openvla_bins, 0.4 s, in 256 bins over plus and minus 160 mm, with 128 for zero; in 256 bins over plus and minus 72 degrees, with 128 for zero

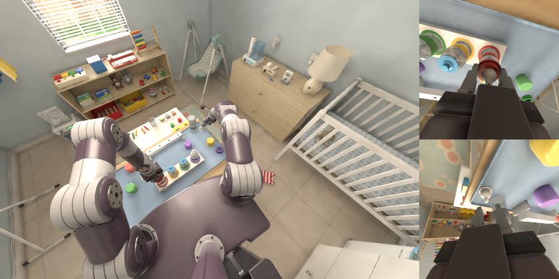R -45 -123 1075, -50 35 79, -24 82 -52, 29. L -301 218 808, -1 52 86, -75 56 -34, 47. Base. Camera 941, 0 -53 -85

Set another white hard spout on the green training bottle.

118 134 155 127 136 141 77 128 128 128 128 128 128 102 128 128 128
